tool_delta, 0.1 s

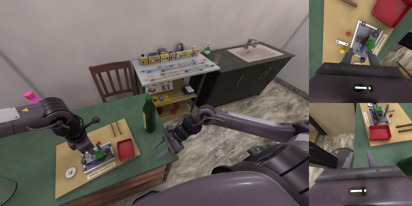R 14 572 216, -70 64 -30, -39 0 92, 40. L -304 561 226, 0 100 1, 69 1 -72, 46. Base. Camera 663, 0 73 68, 100 0 0

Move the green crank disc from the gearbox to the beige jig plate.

R500500500 L512525503500500523500 B500500500
